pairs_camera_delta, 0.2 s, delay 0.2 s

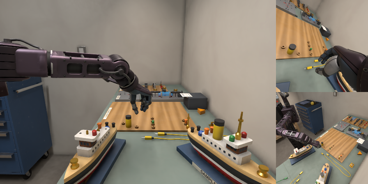R 7 67 607, 5 95 30, 73 -24 64, 19, tips 13 24 105, 20 56 106, 5 55 105, -8 34 55, -18 33 49. Base. Camera 357, -1 -97 -26

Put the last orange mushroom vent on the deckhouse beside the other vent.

position x=+56 y=+1 z=+87 rotation rx=+0.7 ry=-0.2 rz=+0.4 thumb thumb_x=+0 thumb_y=+0 thumb_z=+0 index index_x=+0 index_y=+0 index_z=+0 middle middle_x=+0 middle_y=+0 middle_z=+0 ring ring_x=+0 ring_y=+1 ring_z=+0 little little_x=+0 little_y=+0 little_z=-1 | base forward=+0 left=+0 turn_left=+0.0
